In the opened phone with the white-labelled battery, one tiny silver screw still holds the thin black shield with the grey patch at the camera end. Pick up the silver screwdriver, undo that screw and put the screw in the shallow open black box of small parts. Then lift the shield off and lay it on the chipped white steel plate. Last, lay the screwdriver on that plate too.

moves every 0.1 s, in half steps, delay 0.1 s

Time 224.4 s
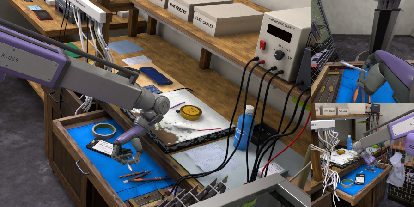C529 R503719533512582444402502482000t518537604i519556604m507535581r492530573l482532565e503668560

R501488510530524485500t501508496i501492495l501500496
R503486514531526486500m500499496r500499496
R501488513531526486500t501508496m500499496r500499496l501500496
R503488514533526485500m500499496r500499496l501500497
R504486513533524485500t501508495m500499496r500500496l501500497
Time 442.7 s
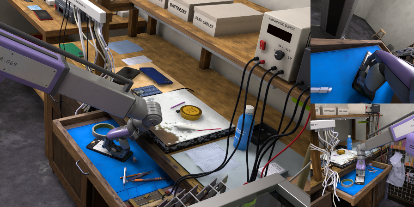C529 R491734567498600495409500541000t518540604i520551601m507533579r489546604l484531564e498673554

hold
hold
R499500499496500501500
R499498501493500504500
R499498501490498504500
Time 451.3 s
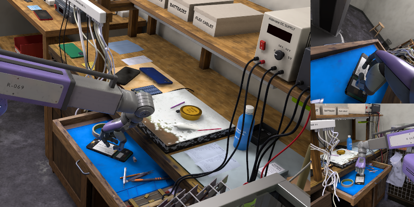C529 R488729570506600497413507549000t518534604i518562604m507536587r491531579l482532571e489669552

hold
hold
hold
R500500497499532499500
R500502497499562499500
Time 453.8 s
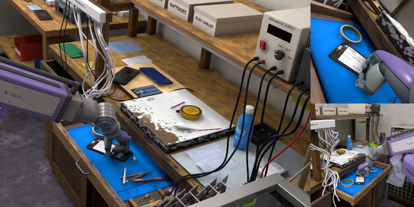C529 R489734568495599491547510587000t517534604i519561603m507536587r491531579l482532571e461671538

hold
Ri499501502
hold
Rt500504500i500498501
R499504499t500505500i500497501
hold
R497504497t500503500i500497501
Rt500502500i500497500
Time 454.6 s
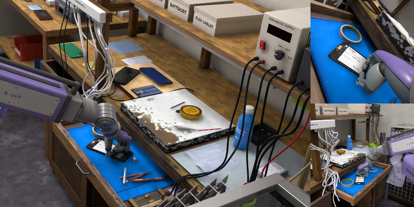C529 R490734569495599491547510587000t518538604i519558603m507536587r491531579l482532571e461671538

Rt500502500i500497500
Rt500502500i500496500
Rt500502500
Rt500502500
Rt500502500
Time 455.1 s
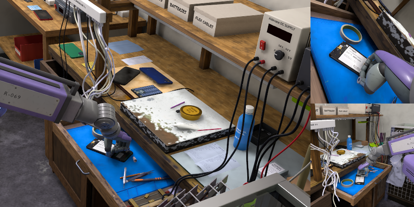C529 R489735568495599491547511587000t517541604i520553602m507536587r491531579l482532571e461671538

Rt500498500
Rt501500499i501498498m500500499r500499498l501500499
Rt501502499i501496498m500498496r500499496l501499496
Ri501497498
Rm500498496r500499496l501499496
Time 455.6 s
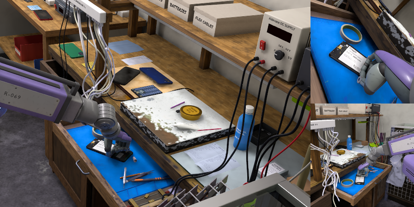C529 R489735568495599491547511588000t518541603i521551601m507535584r491531577l482532568e461672538

Rt500503499m500498496r500499496l501499496
Rm500498496r500499496
Rm500499496r500499496l501500496
Rm500499496r500499496l501500497
Rr500499496l501500497
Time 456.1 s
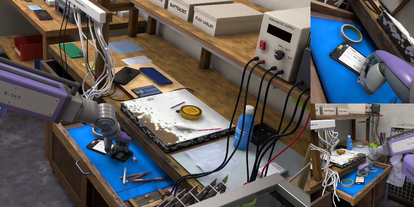C529 R489735568495599491547511588000t517541603i521551601m507532579r492529571l483531562e461672538

Rm500500497r500499496
Rt501501500i500499500m500501498r500500497
Rm500501500r500501499l500500502
Rr500501500l500500503
R501496499m500501502r500501501
R501492499t500501500i500499499m500501502l500501503
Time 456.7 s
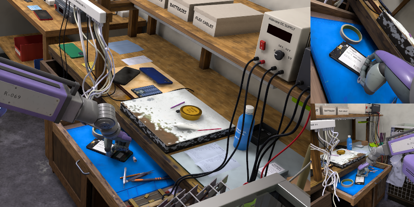C529 R489735568495599491547511588000t517541603i521552602m507533576r492529569l483531561e461672538

R499486499t500501499
R499482499t500501499
R499480499
R500484497l501500501
hold
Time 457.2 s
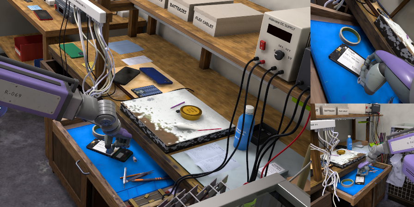C529 R489731568495599491547511588000t517540603i521552602m507534578r492530570l482531563e461669538

R500496500
hold
hold
hold
hold
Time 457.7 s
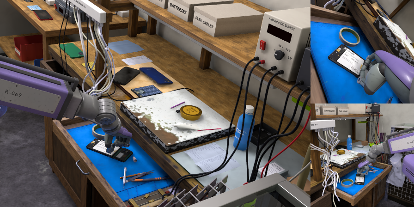C529 R490731568495599491547511588000t517540603i521552602m507534578r492530570l483531563e461668538

hold
R499500499500486500500m500500501r499500500
R497500500500472500500t500499500i499502501m500500503r499500501l500500502
R497500500500466500500t501495502i499507502m500502506r499501503
R496500501499464501500t500494501i498509503m499503508r500502505l500500502
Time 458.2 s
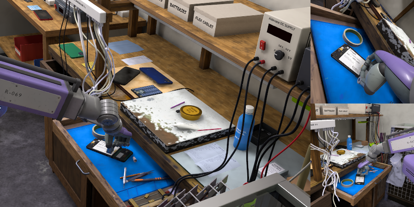C529 R489731569496599490536511593000t517540603i520553602m507534579r492530571l482531564e462668538

R496500501499464501500i498508502r500501503l500501502
R496500501499466501500r500501503l500501502
R496502499500466500500m500500501r500500503l500501506
R496502499500466500500i500501500l500501505
R497508500500474500500l500501502
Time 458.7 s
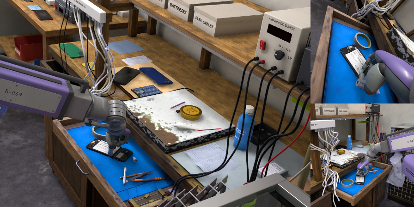C529 R488731569499599488506512599000t517534604i518562604m506537587r491531577l482532568e468669539

R497514500499486501500l500501502
R497510500500494500500l500500501
R499502499500498500500
R500498500
hold
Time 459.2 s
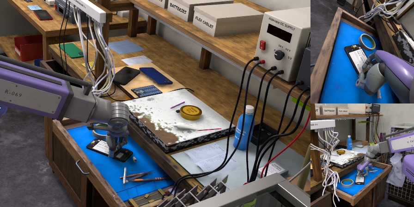C529 R488733569500599488496512599000t517534604i519562604m506536587r492531578l482532570e471671540

hold
hold
R499502499
R499506499
R499508499
R499510499
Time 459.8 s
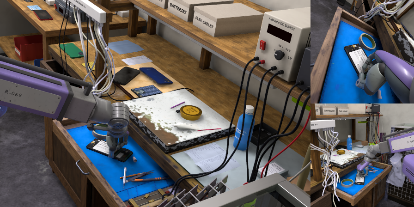C529 R488734569500599488496512599000t517534604i519561603m506536587r492531578l482532570e471671540

hold
Ri499502503
R499506496
Ri499503504
Ri499503505
Rt501504500i500499503
Rt500505500i500497502
Ri500497501
Rt500503500i500497501
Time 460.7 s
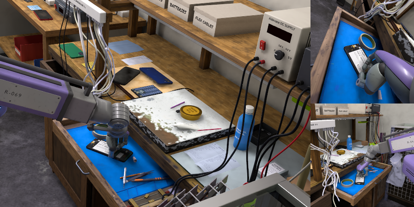C529 R488734570500599488496512599000t518537605i519559603m506536586r492531578l482532570e471672540

Rt500502500i500497501
Rt500502500i500497500
Rt500502500
Rt500503500i500499500
hold
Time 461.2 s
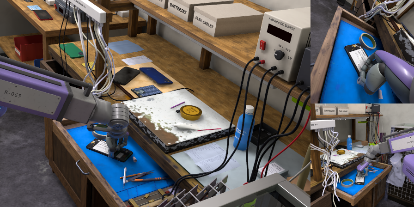C529 R488735569500599488496512599000t517540603i520554602m506536586r492531578l482532570e471672540

hold
Rt501499500
Rt501501499i501497499m500499497r500499496l501500497
Rm500498496l502499496
Rt500503499m500498496r500499496
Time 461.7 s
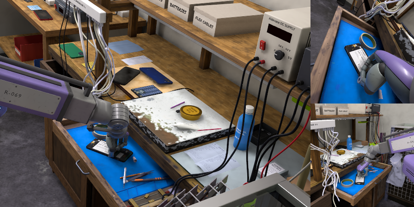C529 R488735569500599488496512599000t517541602i520553601m506536586r492531578l482532570e471672540

Rt501503500m500498496r500499496l501499496
Rm501498496r500499496l501499496
Rt501502500m501499496r500499496
Rm501499496r500499496l501500497
R499498499m500499496r500499496
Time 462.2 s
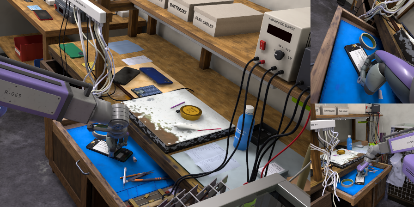C529 R488735569500599488496512599000t517541602i521552602m507533579r492530572l483530563e471672540

R499494499
R499488499t501503499i500497498m500500497r500500496l500500498
R499482499
R499478499m500501498
R499476499i500498499r500500497
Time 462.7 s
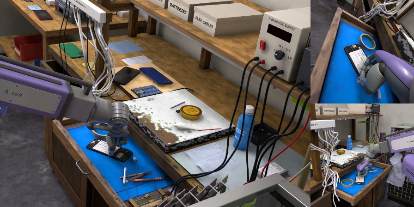C529 R488733569500599487496513599000t518541603i520552602m507532574r492529568l483530559e471670540

R500476497t500501500m500501501r500501499l501501502
R501476499t500501500m500500503r500501501l501501503
R500482500t500502499
Ri500498499m500500501r499500500l500500502
R499498499t500503498m500500499r499500498l500500501
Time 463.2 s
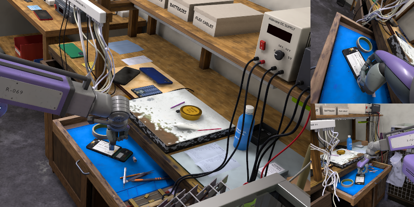C529 R488728569500599488496512599000t518541604i520552602m507533576r492530569l483531560e471666540

Rt501504498m500500498r500500497l501500500
Rm500500498r500500496l501500499
Rt500502499i500499499m499500500r500500498l501500501
Rm500500502r499500500l500500502
Rt500501499m500501503r500500501l500500503
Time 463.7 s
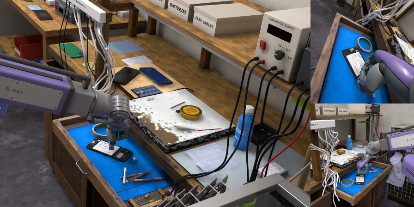C529 R488727569500599487496513599000t517541603i520552602m507533574r492530567l483531559e471666540

Rr500500501l500500503
Rm500501502
Rl501500502
hold
R499498499500498500500
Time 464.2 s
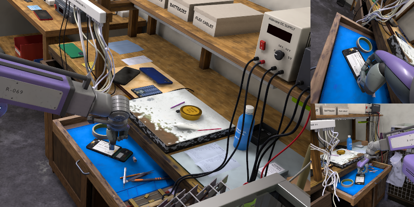C529 R488728569500599487496513599000t517540603i520552601m507534577r492530570l483531562e470666540

R492502497503480500500
R484506496506460503500r499500500
R480508494507448504500
R480508494507446504500
R479508496508446503500r500500499
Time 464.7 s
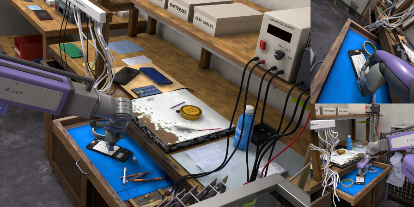C529 R486729569502600491474510596000t517540603i520552601m507534578r492530571l483531563e473668540

R479508496510446504500
R479506496508444506500
R482508496507446504500
R484518496504446504500
R487528496503448503500
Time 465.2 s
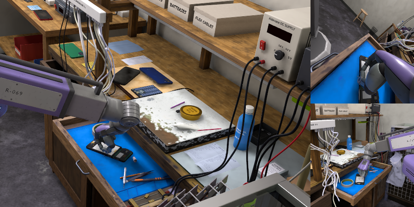C529 R481731568501600499432502573000t517540603i520552601m507534578r492530571l483531563e479671543

R492522497501466501500
R494510497500486500500
hold
hold
hold
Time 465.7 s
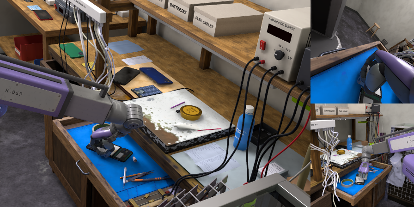C529 R479735568500600500416500554000t517540603i520552601m507534578r492530571l483531563e482676547

R501502501
R503504503
R503504506
R504500507
R504498510
R506500509t500502499
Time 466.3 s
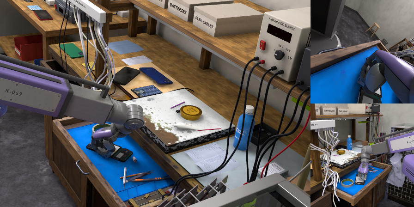C529 R479736569500600500416500554000t517541603i520552601m507534578r492530571l483531563e483676548

R504500504
R504500501
R507500496
R511500494
R513500490t500501500
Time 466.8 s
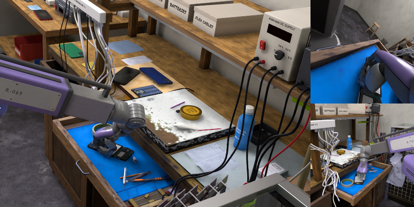C529 R481736570500600500416500554000t517541603i520552601m507534578r492530571l483531563e484677549

R511500492
R509500492i500499500
R503500492
R500500489
R497500489
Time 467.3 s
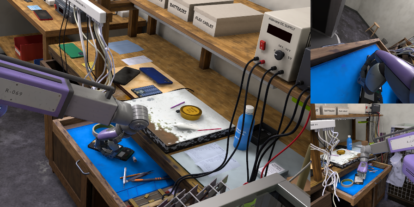C529 R483736568500600500416500554000t517541604i520552602m507534578r492530571l483531563e487677548

R497498489
R497498489
R497498489
R497500489
R497500492
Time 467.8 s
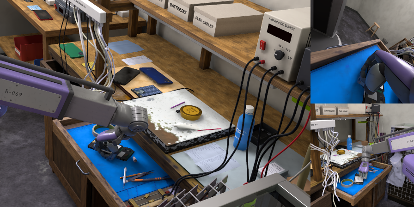C529 R483736566500600500416500554000t517541604i520552602m507534578r492530571l483531563e486677545

R497498494
R500490497
R500482500
R500474500
R500470500
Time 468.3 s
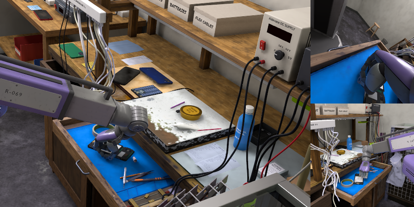C529 R483735565500600500416500554000t517541604i520552602m507534578r492530571l483531563e486675544

R500478500
hold
Rt501502499i501498499
hold
Ri500498499
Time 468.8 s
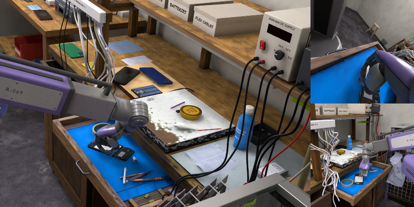C529 R483731565500600500416500554000t517541604i520552602m507534578r492530571l483531563e486672545

R500496503
R503492511
R506488520
R507486521i500499499
R506488517
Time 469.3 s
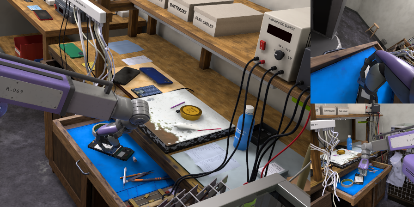C529 R483730567500600500416500554000t517541604i520552602m507534578r492530571l483531563e486671547

hold
hold
R499498499
hold
R500498500501500499500
R503498511511498494500
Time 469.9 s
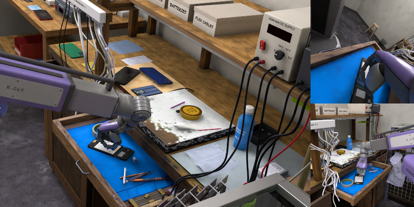C529 R484728569500600500416500554000t517541604i520552602m507534578r492530571l483531563e487670549

R506500523523496486500
R506502528530494482500
R507502530530494482500
R507502530530494482500
R510502530530494482500
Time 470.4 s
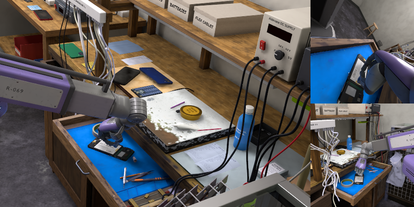C529 R486729577512597520414500551000t517541604i520552602m507534578r492530571l483531563e484671547

R510504530531494483500
R513506533531494483500
R514508537531494483500
R517508537530494485500
R514510531524494487500
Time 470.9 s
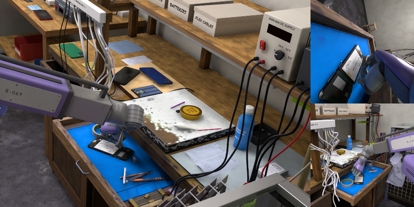C529 R490730586524586545411500546000t517541604i520552602m507534578r492530571l483531563e482675545

R511510526518496490500
R507512518
R504512510
R501512504501500499500
R500512500
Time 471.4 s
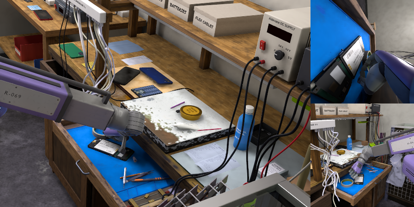C529 R493733592527579555410500544000t517541604i520552602m507534578r492530571l483531563e484681546

R499508496
R496502490
R493498487
R492498486
R493498484
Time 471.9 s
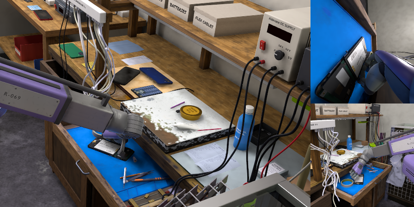C529 R492735591528579555410501544000t517541604i520552602m507534578r492530571l483531563e483682545

R492498483t500501499
R492498483
R492498486
R493498487t501503499i501497499
R494500489t501502499i501498499
